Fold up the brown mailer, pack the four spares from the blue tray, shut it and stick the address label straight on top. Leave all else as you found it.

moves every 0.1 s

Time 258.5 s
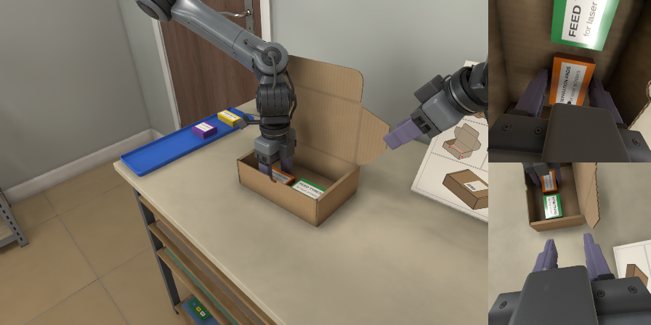C534 R561588390459576550572493569040e570518286 L509638427500600500428500430061e452531462

hold
hold
L500496500
L500473500e498492510
L499450501500500500511e495486518
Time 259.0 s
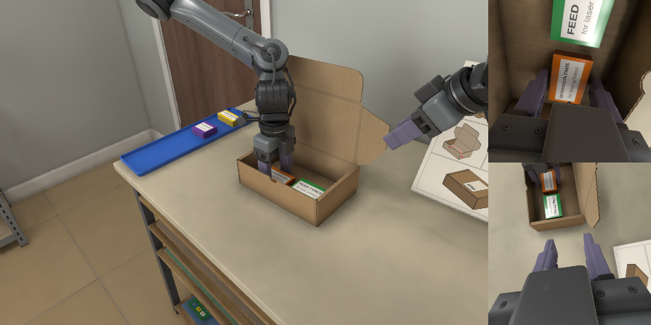C534 R561588389459576550572493569040e570518286 L509633427500600500428500430061e451530464

L493444509e490484522
L484452516
L470471528
L459490539
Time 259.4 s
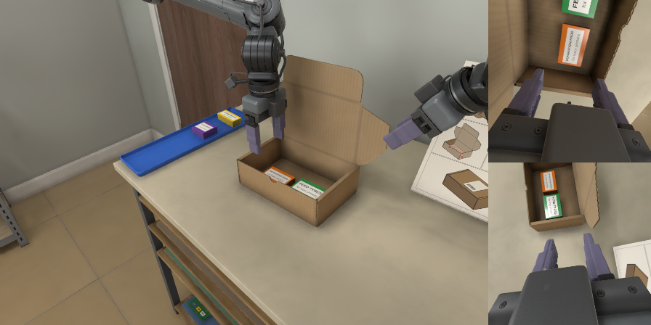C534 R561588389459576550572493569040e570518286 L504614432501600500428501430072e443523474

L453499544
L453501544
L455501544
L456503546
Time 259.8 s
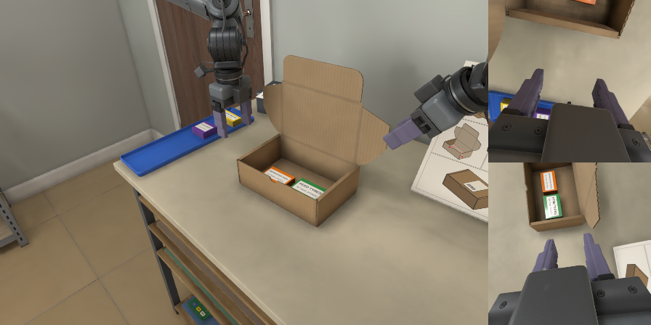C534 R561588390459576550572493569040e570518286 L482613454500600500428500430072e420513482

L460507549e462474508
L465511551
L470514553500501500500
L472517553
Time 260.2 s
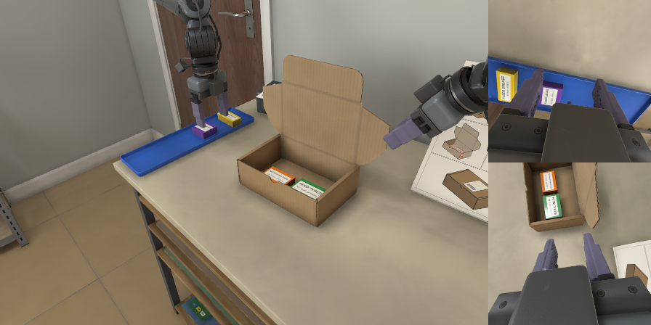C534 R561588390459576550572493569040e570518286 L469617473500600500428500430072e407504485

L474519554500501500500
L476518550
L485510531
hold
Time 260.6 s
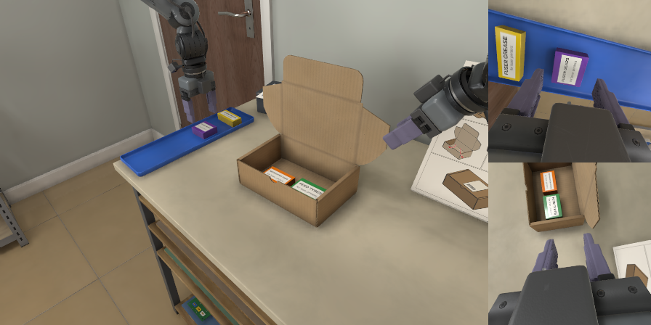C534 R561588390459576550572493569040e570518286 L458624496500600499427499431072e405503485

L501500500501501500500
L501500499
hold
hold
hold
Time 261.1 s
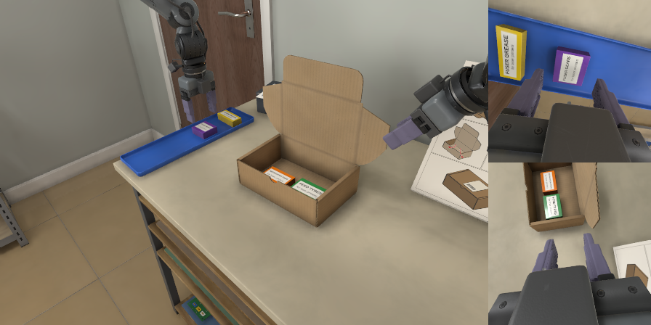C534 R561588390459576550572493569040e570518286 L458625496500600500427500432072e405503484

L500516499500500500497
L500531499500501500500
L500532498
L500523499500501500500
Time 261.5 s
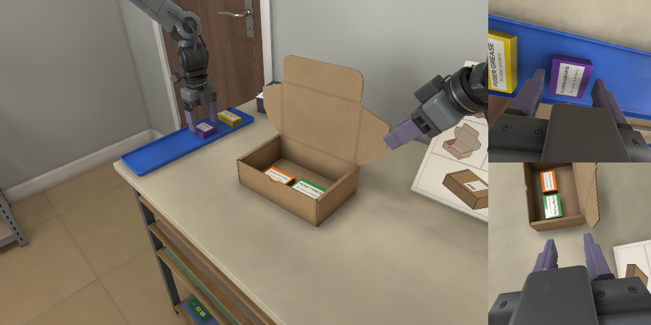C534 R561588389459576550572493569040e570518286 L458635496500600500426500433069e410509482

L500511501
L500503500
hold
L500500500500500500496
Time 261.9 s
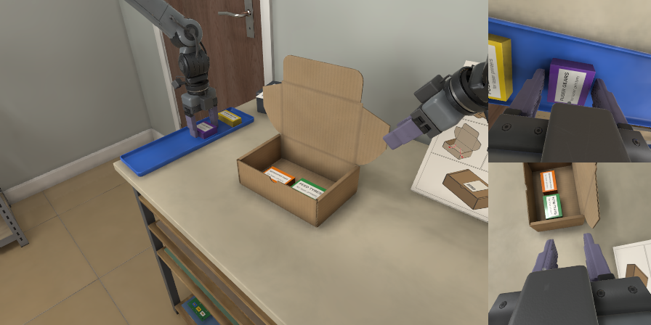C534 R561588390459576550572493569040e570518286 L458638496500600500426500433069e411511482

hold
L500500500500500500496
hold
L500500500500500500496
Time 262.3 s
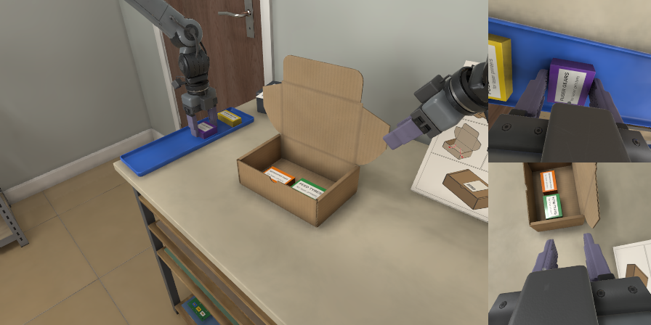C534 R561588390459576550572493569040e570518286 L458638496500600500426500433061e411511482

hold
L500500500500500500496
hold
L500499500500500500496
hold
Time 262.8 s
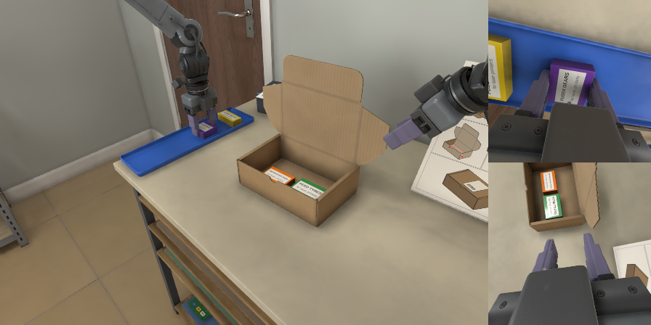C534 R561588390459576550572493569040e570518286 L458638496500600500426500433054e411511482

L500497500500500500496
L500485500
L500472501e488481508
L500466501e486477508
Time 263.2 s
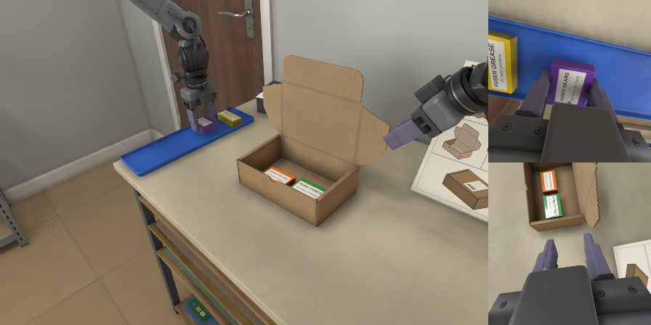C534 R561588389459576550572493569040e570518286 L458633496500600500426500433054e408507484

L500467500500500500506
L500480500
L500494500
hold
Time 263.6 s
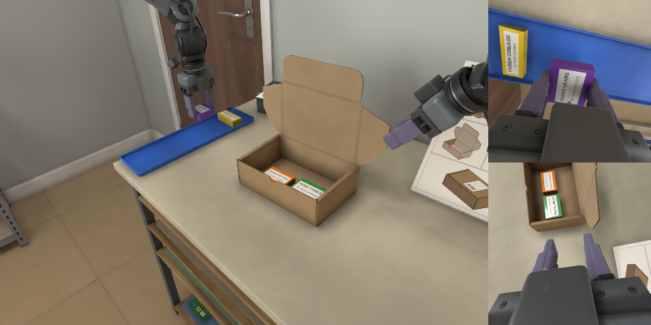C534 R561588390459576550572493569040e570518286 L458622496500600500426500433053e404501485

hold
L511494477500499500500
L523487453500498500500
L528485442500498500500
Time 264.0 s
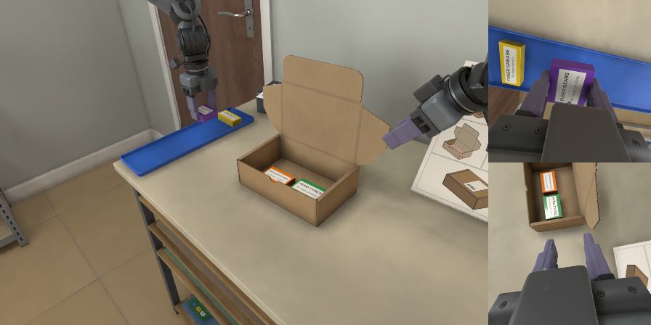C534 R561588390459576550572493569040e570518286 L462619486500600500427500432053e404502485

L529486444500498500500
L531487447e522515499
L535490448499499500500e530518498
L539494451e538522495
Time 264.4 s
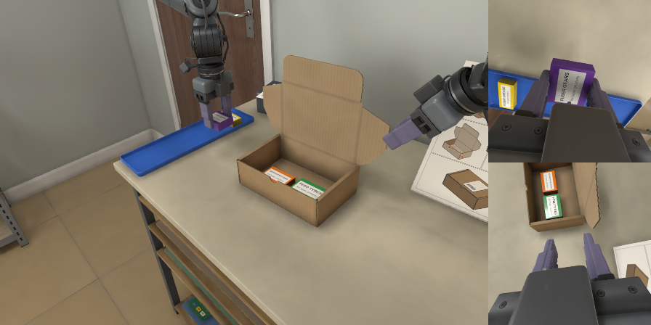C534 R561588390459576550572493569040e570518286 L473614465500600501428500431053e413508484

L542497453e545525491
L545499455e550526487
L546500456e552524483
L546500456e553521479
